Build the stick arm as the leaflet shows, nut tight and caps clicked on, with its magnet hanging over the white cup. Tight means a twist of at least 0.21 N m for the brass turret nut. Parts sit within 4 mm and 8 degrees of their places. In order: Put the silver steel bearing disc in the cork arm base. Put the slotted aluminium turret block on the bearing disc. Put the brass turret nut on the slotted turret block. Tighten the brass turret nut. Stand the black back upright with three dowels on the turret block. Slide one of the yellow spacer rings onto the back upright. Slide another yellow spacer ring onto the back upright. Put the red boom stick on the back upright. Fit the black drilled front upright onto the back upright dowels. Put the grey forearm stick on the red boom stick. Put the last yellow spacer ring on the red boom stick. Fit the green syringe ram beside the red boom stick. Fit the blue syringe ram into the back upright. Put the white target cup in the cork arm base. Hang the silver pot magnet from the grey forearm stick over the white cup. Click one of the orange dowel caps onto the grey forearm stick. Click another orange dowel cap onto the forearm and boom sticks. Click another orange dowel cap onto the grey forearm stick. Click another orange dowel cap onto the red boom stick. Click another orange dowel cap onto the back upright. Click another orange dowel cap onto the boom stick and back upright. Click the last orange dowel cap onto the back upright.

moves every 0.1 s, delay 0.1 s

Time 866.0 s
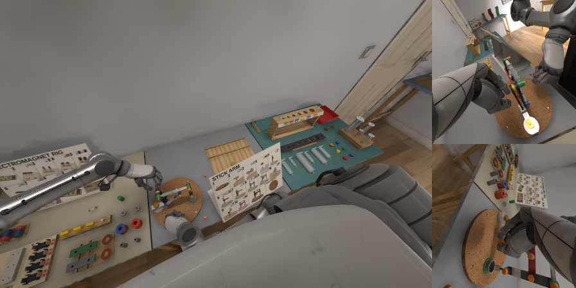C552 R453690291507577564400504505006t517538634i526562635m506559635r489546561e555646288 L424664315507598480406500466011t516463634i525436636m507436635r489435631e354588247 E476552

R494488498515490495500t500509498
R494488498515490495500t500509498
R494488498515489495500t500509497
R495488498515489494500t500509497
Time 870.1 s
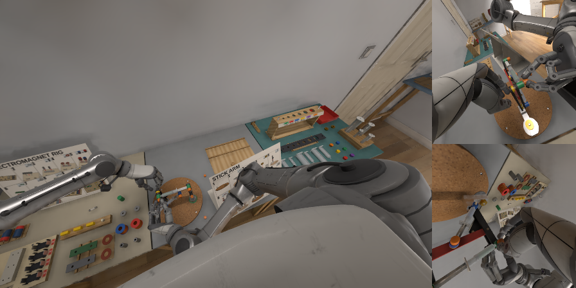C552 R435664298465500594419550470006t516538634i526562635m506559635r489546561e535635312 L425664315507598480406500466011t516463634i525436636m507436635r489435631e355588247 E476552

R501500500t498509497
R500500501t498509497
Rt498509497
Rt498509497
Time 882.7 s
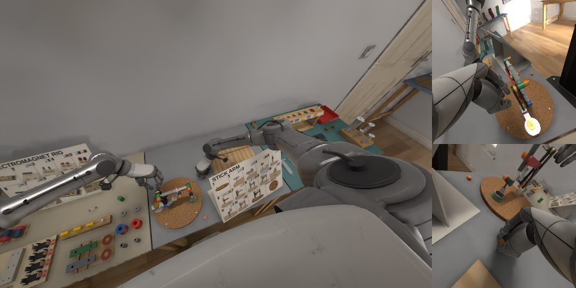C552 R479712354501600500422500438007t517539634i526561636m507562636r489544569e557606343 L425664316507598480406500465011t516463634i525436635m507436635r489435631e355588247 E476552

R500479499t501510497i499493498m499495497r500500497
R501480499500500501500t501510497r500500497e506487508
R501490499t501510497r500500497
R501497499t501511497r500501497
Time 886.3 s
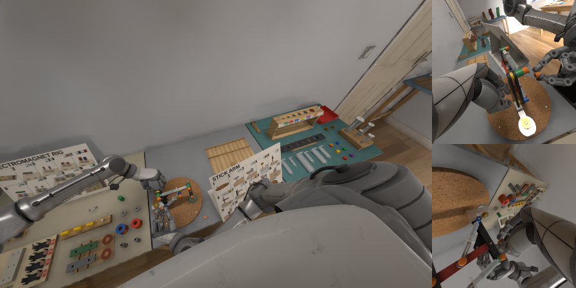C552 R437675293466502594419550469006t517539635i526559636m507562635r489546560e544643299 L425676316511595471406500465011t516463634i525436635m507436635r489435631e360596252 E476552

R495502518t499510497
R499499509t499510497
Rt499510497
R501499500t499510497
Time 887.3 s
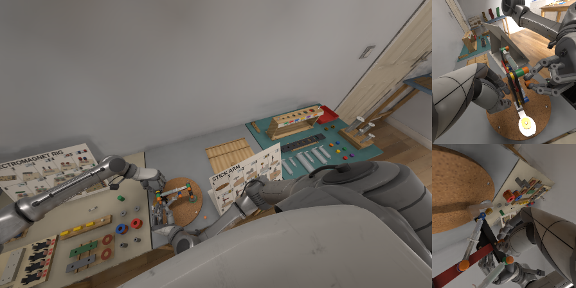C552 R434676299466501594419550470006t517539635i526559636m507561635r489546560e541642301 L425676316511595471406500465011t516463634i525436635m507436635r489435631e360596252 E476552

R502502502t499510497 L502500495
R502502505t499510497 L502500494
R501502507501500501500t499510497
R501502506t499510497
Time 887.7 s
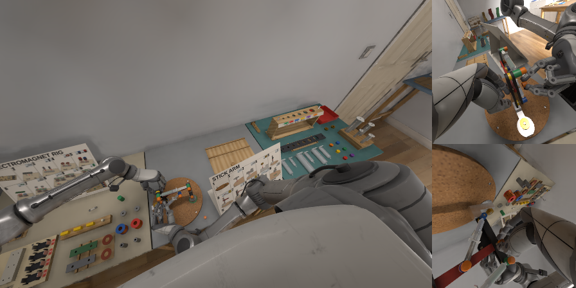C552 R434677300466500594419550470006t517539635i526559636m507561635r489546560e542641301 L425677315511595471406500465011t516463634i525436635m507436635r489435631e360596251 E476552

R501502503t499510497
Rt498510497 Li500499500
R500499500t498510497
Rt498510497
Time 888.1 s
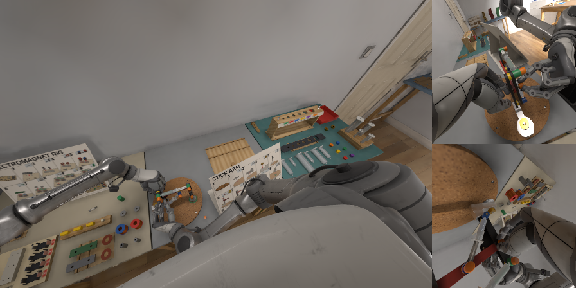C552 R434678302466499594419550470006t517539635i526559636m507561635r489546560e541641302 L425677315511595471406500465011t516463634i525436635m507436635r489435631e360596251 E476552

R500498500t498510497
R501498500t498510497
R502498500t498510497i498494497 Li499500501
Rt498510497
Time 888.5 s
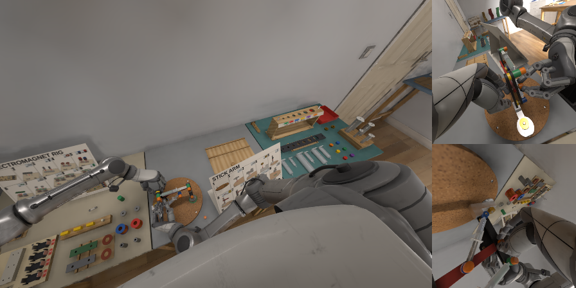C552 R434677302466500594419550470006t517539635i526559636m507561635r489546560e541641302 L425677315511595471406500465011t516463634i525436635m507436635r489435631e360596251 E476552

R502500500t498510497
R502500501t498510497 Li501500500
R501500500t498510497
R501500500t498510497
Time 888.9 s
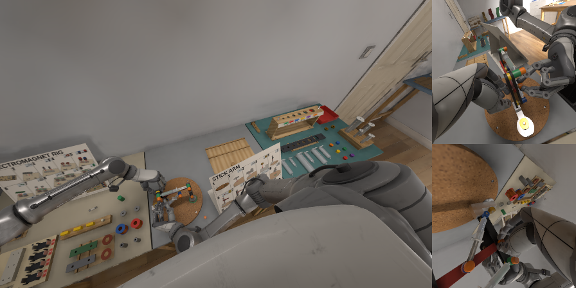C552 R434678302465499594419550470006t517539635i526559635m506561635r489546560e542641302 L425677315511595471406500465011t516463634i524436636m507436635r489435631e360596251 E476552

R500500500t498510497 Li500500499
R500499501t498510497
Rt498510497
Rt498510497
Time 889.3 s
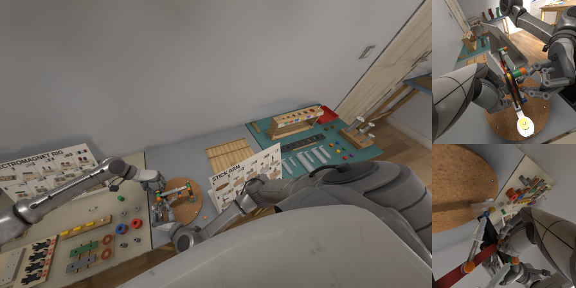C552 R433678303466499594419550470006t516538635i526559635m506561635r489546560e541641302 L425677315511595471406500465011t516463634i525436635m507436635r489435631e360596251 E476552

R501499501t498510497
Rt498510497e498498505
Rt498510497
Rt497510497
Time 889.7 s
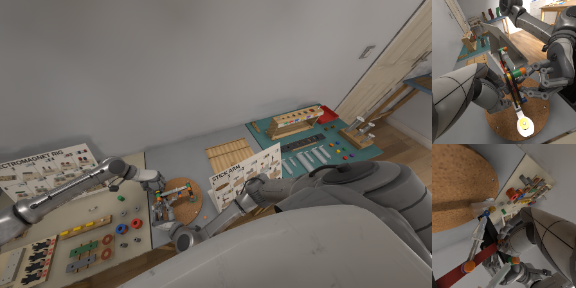C552 R433678303466499594419550470006t516538635i526559635m506561635r489546560e541641303 L425676315511595471406500465011t516463634i525436635m507436635r489435631e360596251 E476552

Rt497510497
Rt497510497
Rt497510496m500495497
Rt497510496
Rt498518494i498491497m500492496r500500501
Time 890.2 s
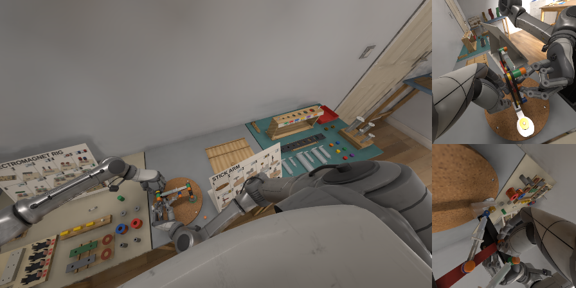C552 R433677303466499594419550470006t516538634i526559635m507561635r489546560e541640303 L425676315511595471406500465011t516463634i525436635m507436635r489435631e360596251 E476552

R501499501t500528489i497487495m499487494
R501499502t500530487i496485494m499486493 L502499498
R500499502t500529487m499485492
R500499502t500528487 L502499497i500500501
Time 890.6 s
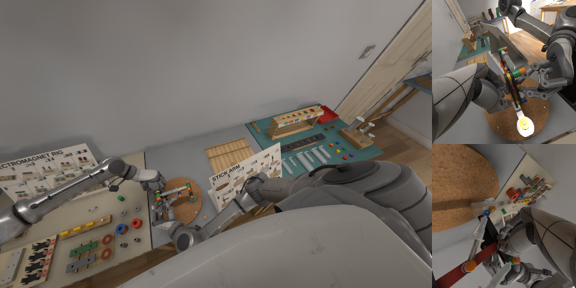C552 R433677304466499594419550470004t517540634i526558635m506561635r489546561e541640304 L425676315511595471406500465011t516463634i525436635m507436635r489435631e360596251 E476552

R500499503t500528488i497484493r500500499 L503499496
R500499504t499528488 L503500495
R500499505t499528488 L503500495
R499499506t499528488i496486494m500485492 L503500494
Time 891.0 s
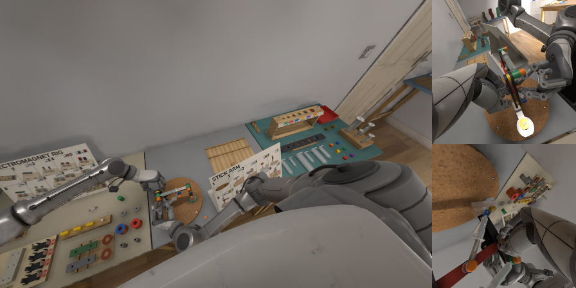C552 R433677304465500594419550470003t517540634i526557635m506561635r489546560e541640304 L425676314511595472406500465010t516463634i524437635m507436635r489435631e359596250 E476552

R499500506t499528488 L504500493499500500500i502498500
R500500506t499528487
Rt499529487i495488494m499486493
Rt499529487
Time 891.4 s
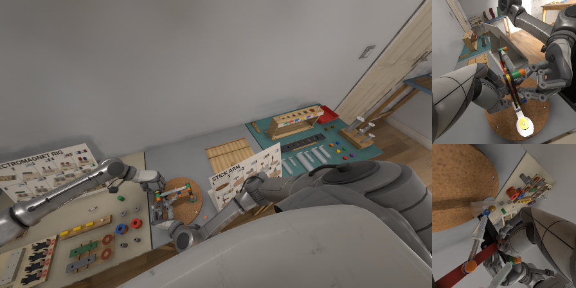C552 R433677304465500594419550470002t517540634i527556635m506561634r489546560e541640304 L425676314511595472407500464010t516463634i524437635m507436635r489435631e359596249 E476552

Rt499529487 Li503498501
Rt499528487m501485492
Rt498528487 Li503498501
Rt498528488m501486493
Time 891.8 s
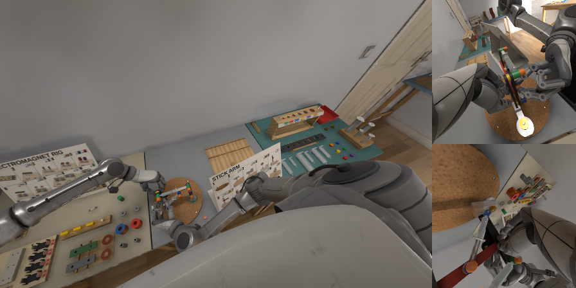C552 R433678304465500594419550470003t517540634i525557634m505561634r489546560e541640304 L425676314511595472407500464010t516463634i524437635m507436635r489435631e359596249 E476552

Rt498529488 Li503498501
R500499506t498529488
Rt498529488 Li503497501
R500499504t498529488 L504500495
R501499502t498529487 L503500497i503497501
R502499500t497529487 L502500498i503497501
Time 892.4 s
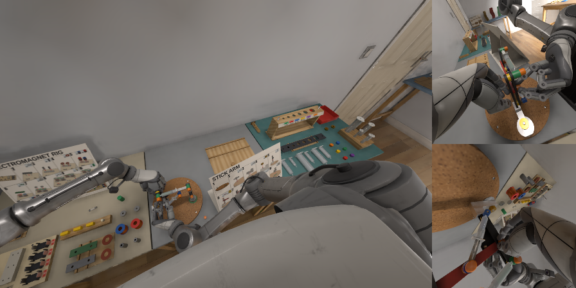C552 R433677304465500594419550470003t517540634i525557634m506561634r489546560e541640304 L425676314511595472407500464010t516463634i525437635m507436635r489435631e359596249 E476552

R502499499t497524490i497488496m500488494 L502500500
R502499498t498510497i499495498m500494498 L502500500
Rt500499500i500499499m500500499 L502499499
Ri500500499m500500499
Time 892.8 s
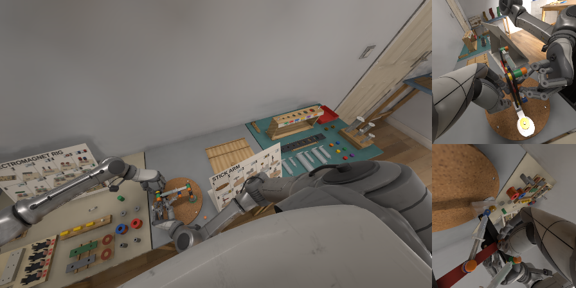C552 R433677304465499594419550470004t517540634i526559635m506562635r489546560e541640303 L425676315511595471407500465011t516463634i527436636m507436635r489435631e360596250 E476552

Rt500499500m500501500 Li501497500
R501499499i499500500m500501500
Rt500498500i499502500m500502500 Li500497500
Rt499494500i500507500m500506500r500499502
Rt499490499i500512499m501511500r500499506 Li500498501
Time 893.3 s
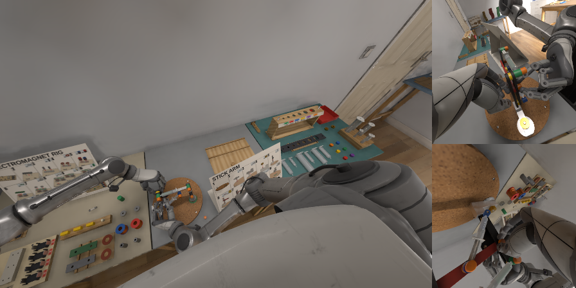C552 R433677304466500594419550470009t516537634i526561635m506564635r489546560e541640303 L425676315511595471406500465011t516463634i527435635m507436635r489435631e360596250 E476552

Rt499493500i500512500m501508501r500499506 Li499499501
Rt500497500i500506501m501503501r500499506
Ri500501501m500499500r500499505
Rr500499505 Li499499500
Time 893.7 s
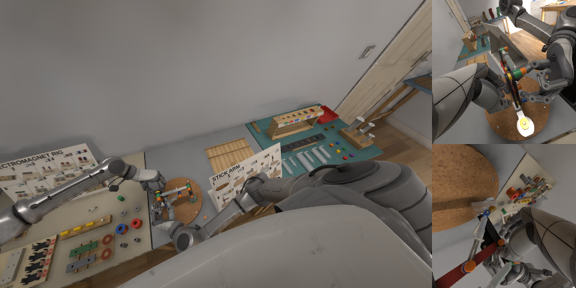C552 R433677304466499594419550470028t515529634i526573635m507573636r489545566e541640303 L425676315511595471406500465011t516463634i526435636m507436635r489435631e360596251 E476552

R503500496r500499503 L501499501i499500500
R505499491 L500499503
R507499484 L500499503i500501500
R509499479
